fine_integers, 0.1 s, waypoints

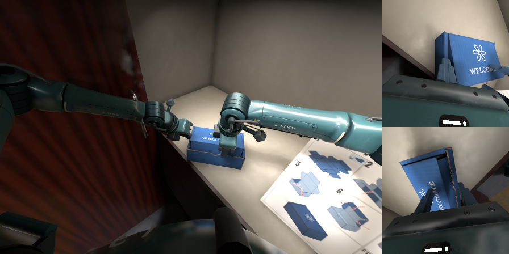R 478 -31 110, 26 0 -97, -97 1 -26, 60. L 523 110 89, 44 -40 -80, -20 -92 35, 0. Base. Head 12 42. Camera 109 17 523, 73 15 -67, 20 -98 0
47796,-3133,10997,-20705,20969,-2761,5971,52254,10960,8913,26534,-1538,6854,0,0,0,0,2008,7393

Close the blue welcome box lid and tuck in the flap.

47392,-3108,8870,-20776,21021,-2664,5894,52206,11118,7533,26832,-1409,6641,3,-24,42,-2,2006,7392
